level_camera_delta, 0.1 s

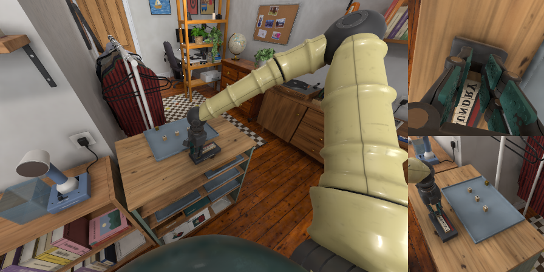R -41 557 509, -5 100 6, -56 -8 82, 21. Camera 612, 0 66 75, 100 0 0

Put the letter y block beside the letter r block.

R500505503495500497479
